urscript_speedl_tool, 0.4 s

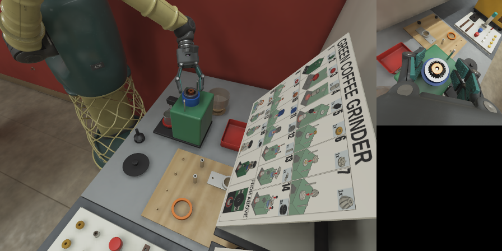R 0 473 615, 9 67 -73, -99 1 -12, 70. Camera 1491, -1 75 66, 100 2 0

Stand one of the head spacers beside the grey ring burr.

speedl(in_tool([0.008, -0.002, -0.016, 0.00, 0.00, 0.00]), a=5)
rq_move(98)
